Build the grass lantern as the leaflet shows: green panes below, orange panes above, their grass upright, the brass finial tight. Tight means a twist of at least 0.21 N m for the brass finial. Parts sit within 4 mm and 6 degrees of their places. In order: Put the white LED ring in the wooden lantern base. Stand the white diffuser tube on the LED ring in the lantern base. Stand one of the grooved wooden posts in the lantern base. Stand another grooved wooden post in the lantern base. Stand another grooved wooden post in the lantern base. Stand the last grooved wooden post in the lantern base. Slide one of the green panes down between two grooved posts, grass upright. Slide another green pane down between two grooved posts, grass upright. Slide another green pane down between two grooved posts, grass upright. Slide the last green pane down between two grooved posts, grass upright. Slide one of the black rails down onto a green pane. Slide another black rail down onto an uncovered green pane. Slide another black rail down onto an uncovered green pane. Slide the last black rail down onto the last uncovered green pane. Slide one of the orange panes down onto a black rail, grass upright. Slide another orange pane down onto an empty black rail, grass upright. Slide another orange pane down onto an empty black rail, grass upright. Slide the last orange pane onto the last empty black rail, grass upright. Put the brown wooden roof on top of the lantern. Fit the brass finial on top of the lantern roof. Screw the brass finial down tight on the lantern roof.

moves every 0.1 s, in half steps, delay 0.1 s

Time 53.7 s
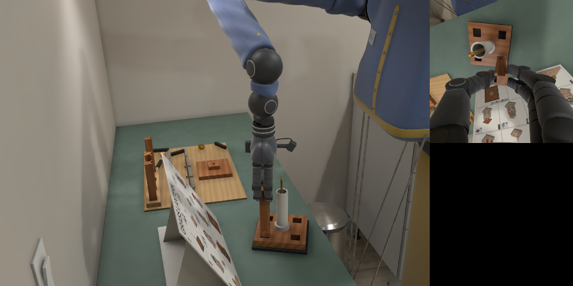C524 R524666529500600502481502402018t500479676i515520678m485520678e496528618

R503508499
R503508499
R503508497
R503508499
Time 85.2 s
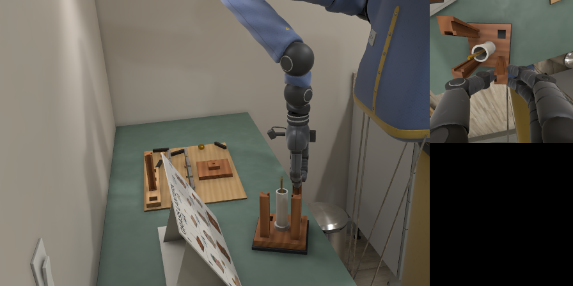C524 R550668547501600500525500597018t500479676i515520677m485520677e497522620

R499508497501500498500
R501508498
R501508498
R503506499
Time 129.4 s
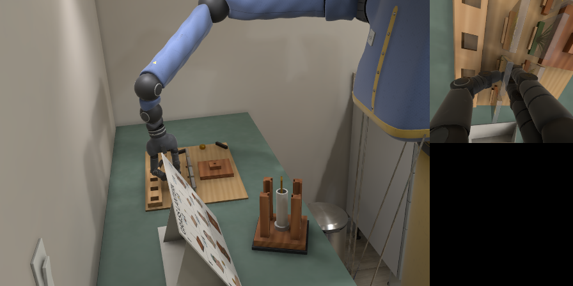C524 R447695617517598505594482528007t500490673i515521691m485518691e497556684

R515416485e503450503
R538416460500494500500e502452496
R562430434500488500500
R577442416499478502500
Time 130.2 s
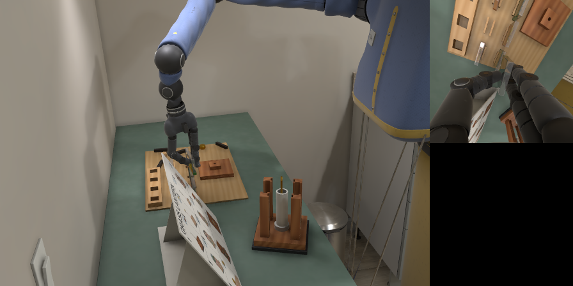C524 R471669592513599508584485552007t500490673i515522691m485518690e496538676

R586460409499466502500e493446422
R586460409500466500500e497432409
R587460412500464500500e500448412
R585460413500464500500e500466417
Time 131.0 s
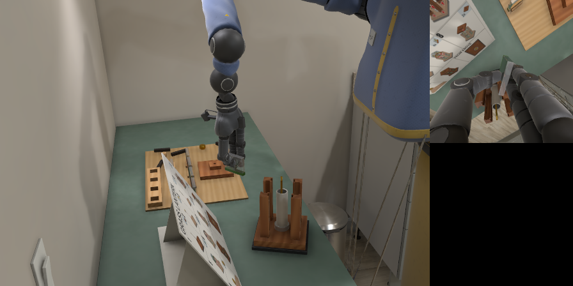C524 R508652553506599513544486589007t500490673i515522691m485518690e496518636

R586468409500466500500
R587480414503470499500
R580494418503476499500
R564518434501486498500
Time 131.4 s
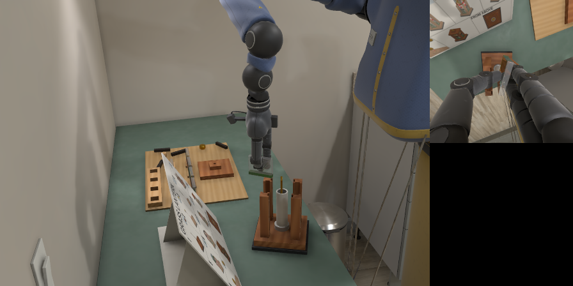C524 R527647534502599515521485596007t500490673i515522691m485518690e501515612

R544536454
R523538477
R509528495
R504514502
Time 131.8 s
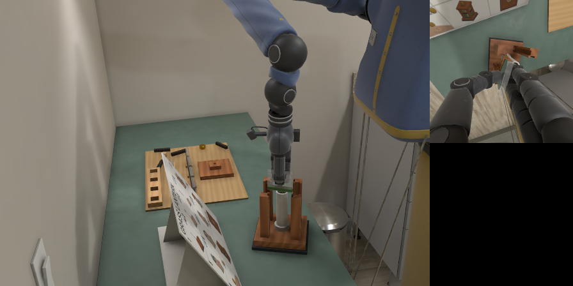C524 R535655525502599516517484597007t500490673i515522691m485518690e501521603

hold
hold
hold
hold
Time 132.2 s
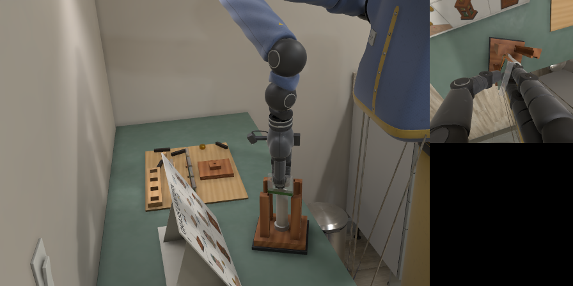C524 R535656526502599515517484597007t500490673i515522691m485518690e501522603

hold
hold
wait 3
R502498501
hold
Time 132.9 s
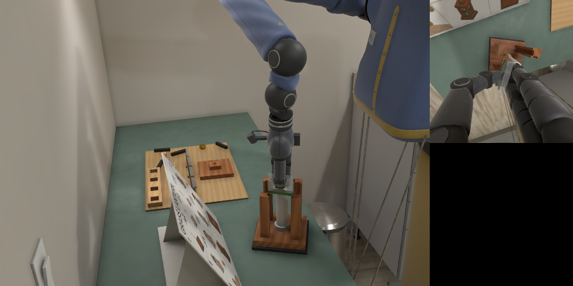C524 R535656526502599515517484597007t500490673i515522691m485518690e501522603

hold
hold
R503498499497492501500
R504496502493484501500e501486513
R505494504493482501500
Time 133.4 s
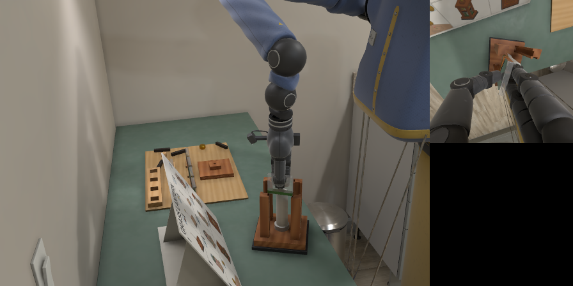C524 R535656526501599514513486598007t500490673i515522691m485518690e501520604

R503494503493484501500
hold
hold
hold
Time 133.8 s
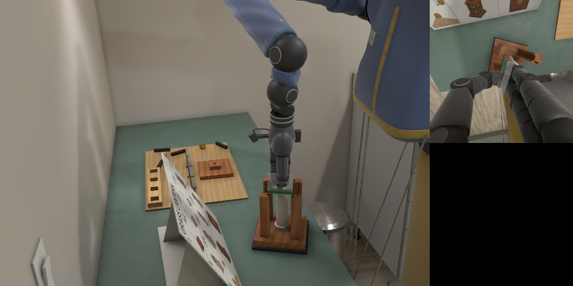C524 R535655526500600510504490599007t500490673i515522691m485518690e501519607

hold
hold
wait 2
R503500497
R503504497
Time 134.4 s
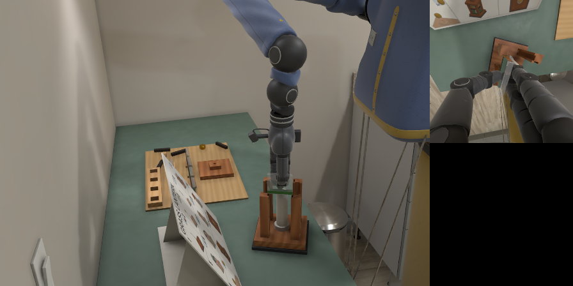C524 R535655526500600510505490599007t500490673i515522691m485518690e501519606

R503504497
R503504499499498502500
R503506499
R503506499500500500500
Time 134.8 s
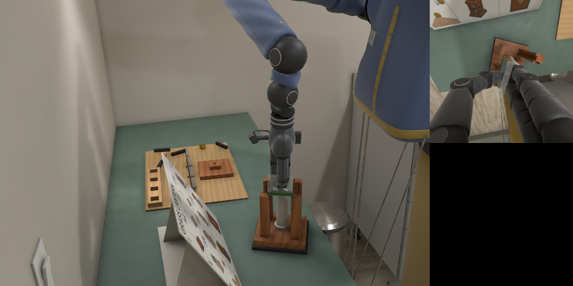C524 R535657526499600510504490599007t500490673i515522691m485518690e501520606

hold
R503498499
hold
hold
R503516499
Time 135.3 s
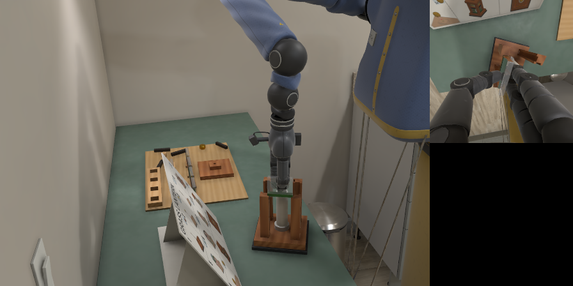C524 R535658526499600510504490599007t500490673i515522691m485518690e500521606

R503536499
R503560499
R503576499
R503582499
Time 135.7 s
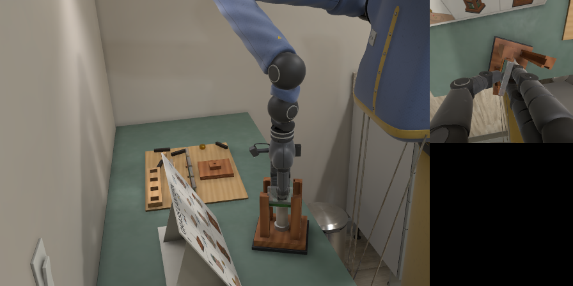C524 R535671526500600510504490599007t500490673i515522691m485518690e499531603

R504582500497500501500
R504576500
R503562499
R502542501
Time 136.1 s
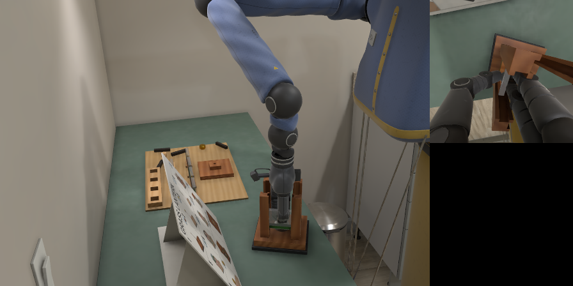C524 R535688526500600509504491600007t500490673i515522691m485518690e498544600

R502524501
hold
R503500499
hold
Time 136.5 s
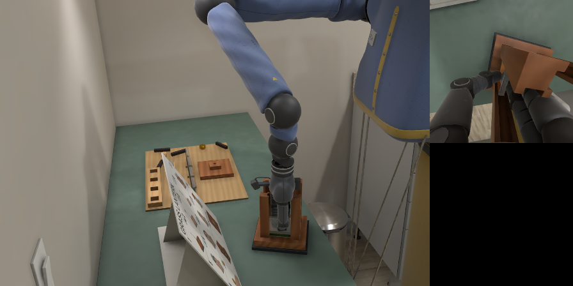C524 R535691526499600509504491600007t500490673i515522691m485518690e498547600

hold
Rt500493500i500499500
Ri500499500
Rt500493500m500501500
Rt500493499i500501500
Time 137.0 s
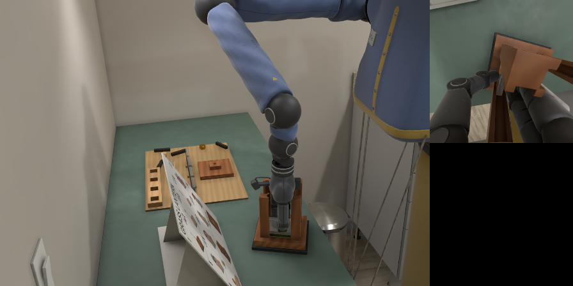C524 R535691526499600509504491600012t500483673i515521691m485514690e498547600

Rt500494499i500501500
Rt500498500
hold
Rt500502501
hold
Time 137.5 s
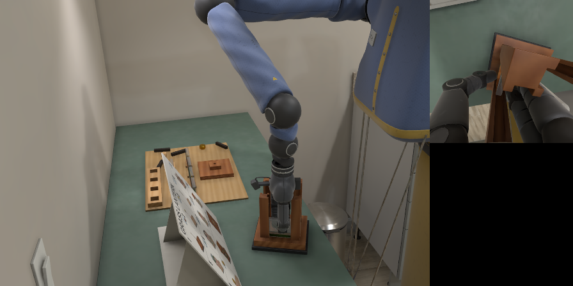C524 R535691526499600509504491600016t500480673i515522691m485514690e498547600

Rt500501500
Rt500501499
Rt500501499
hold
R502496501
R504490502
R504476502e500480504
R502458501t500499501e502466505
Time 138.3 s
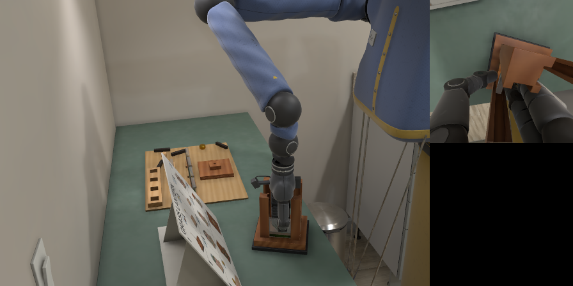C524 R535689527499600509504491600014t500481672i515522691m485514690e498544601

R501424498
R501394498
R502378501
R501376503
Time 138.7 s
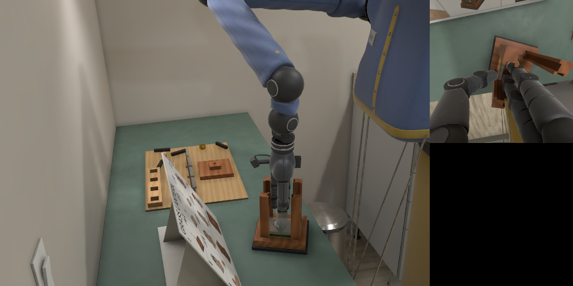C524 R535668527499600508504492600015t500480673i515522691m485513690e498529605

R492388514502506501500t500501500e508422541
R483408529502516501500t500502499e505436553
R469438550501534503500e495460575
R459462563498552504500e490484585
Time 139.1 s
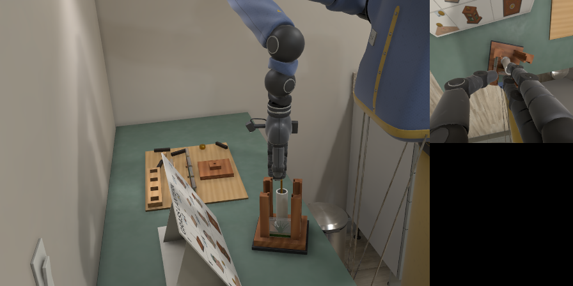C524 R531648533498600508518492598013t500482673i515522691m485513690e499514618

R459482563498560505500t500501499
R465494554499562506500
R471502551499562506500
R473504547497562507500t500499501e501488553
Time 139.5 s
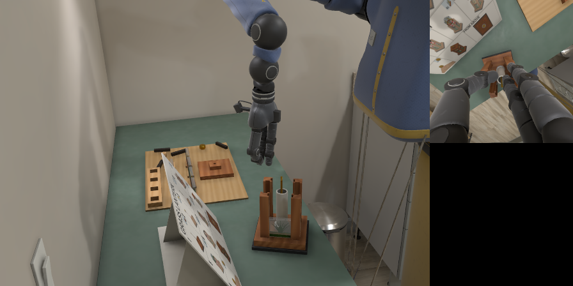C524 R522646547497600507561496579012t500483672i515522691m485513690e497516634

R472508544497564507500e506472544
R471508546497562507500t500498501e501490553
R473510547495562506500t500498501e495516561
R470512548495562506500e493522565
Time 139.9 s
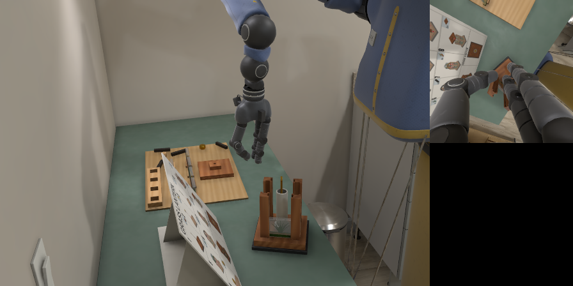C524 R516648557495600506591503541014t500481673i515522691m485513690e497513646

R470512548496562505500
R471510546496562505500t500501500
R473510545495562506500
R473512545495562506500t500502499
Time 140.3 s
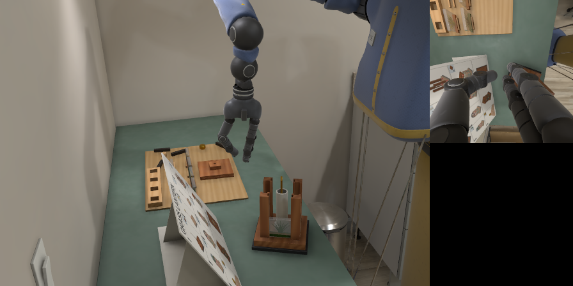C524 R508651568493600504600507493014t500481673i515522691m485513690e497519659

R473512547495562506500e503522558
R471512546493562506500t500501499e506518560
R471512546494562504500
R471512546494562504500
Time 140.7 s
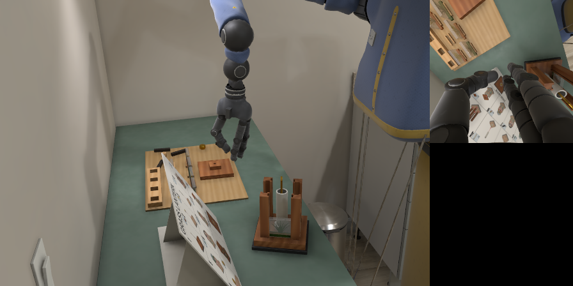C524 R501655579491600504584509447013t500482672i515522691m485513690e498523673

R471512546493562506500
R471510546491562505500e513522560
R472510544491562505500t500499501
R473510545491562505500
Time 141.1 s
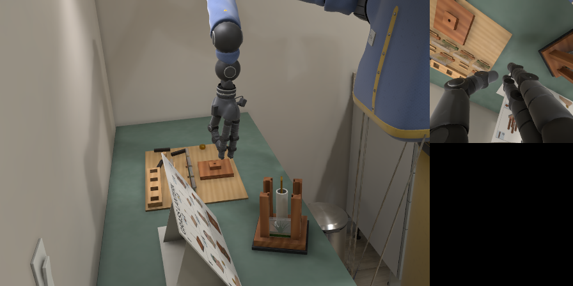C524 R494658590489599502549507413013t500482672i515522691m485513690e500528686

R473512547491562505500
R471512546492562503500t500499501e517522560
R469512545492562503500e518518554
R471512546491562505500
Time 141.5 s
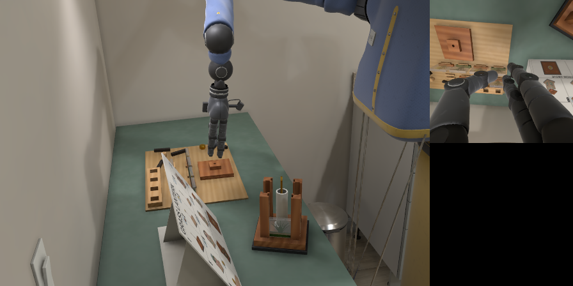C524 R486661602487599501496501400014t500481674i515522691m485513690e504533698

R473512547489562504500t500501499
R473510547489562504500
R471510546489562504500e524522554
R471512546488562501500t500501499e525520548
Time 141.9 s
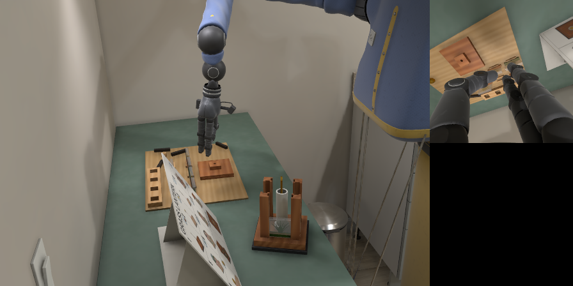C524 R480664612485599500456493411013t500482673i515522691m485513690e509538710

R472512544488562501500
R472514544488562503500
R471514546488562503500
R470516548488560501500
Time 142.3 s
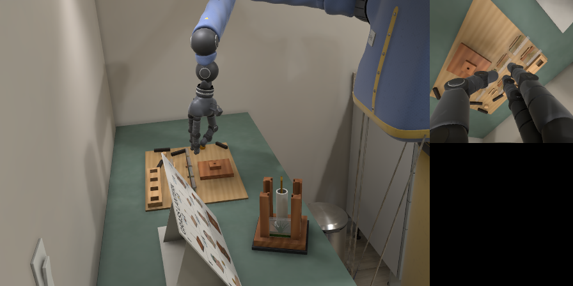C524 R473668623484599498419485443012t500482672i515522691m485513690e515544721

R466524557488560501500t500499501
R461532564489558504500
R462544560492542503500t500498501
R466550551495524502500t500499501
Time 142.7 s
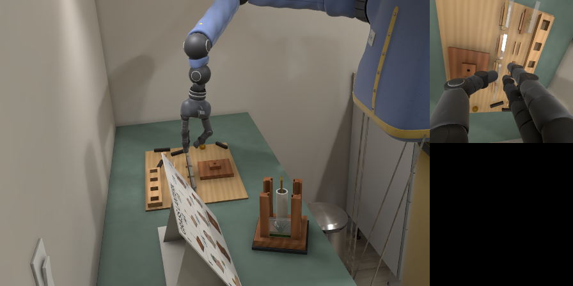C524 R464676636482598498403482481014t500481673i515522691m485513690e521552730

R481544533
R495530511499502502500
R501512498
Rt500501499
